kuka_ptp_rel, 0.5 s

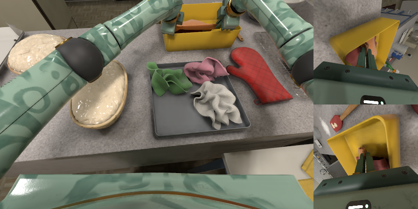R joints 81 26 -56 54 71 -78 -46, 758 -279 78, 60 0 -80, -80 0 -60, 5. L joints 84 -9 -64 43 55 -69 -37, 728 -72 91, 67 -22 -71, 67 -22 71, 5. Torso joints 299. Base. Head 0 60. Camera 148 0 418, 50 0 -87, 0 -100 0

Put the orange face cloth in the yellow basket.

R: PTP_REL {A1 0.22, A2 -0.43, A3 0.15, A4 -1.22, A5 2.09, A6 -2.59, A7 -0.19}
R: GRIP(3.1)
L: PTP_REL {A1 0.44, A2 -1.16, A3 0.75, A4 -1.93, A5 2.14, A6 -2.17, A7 -0.89}
L: GRIP(2.6)
